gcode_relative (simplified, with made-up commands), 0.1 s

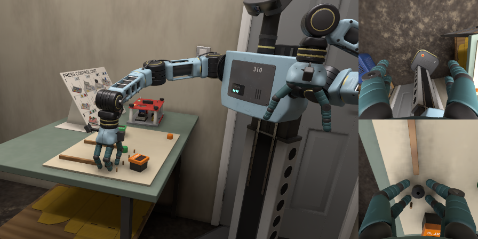R 586 -164 824, 0 0 -100, -78 -62 0, 30, tips 19 -23 131, 19 23 131, -19 22 131, -19 -23 131. L 301 301 1091, 0 0 -100, 48 -88 0, 112, tips 19 66 131, 19 -66 131, -19 -66 131, -19 66 131. Base. Camera 894 606 1237, -59 -76 -28, -80 59 9

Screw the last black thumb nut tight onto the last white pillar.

T1 G91 G1 X-0.4 Y0.6 Z0.1 A0.0 B0.0 C0.0 S19.8
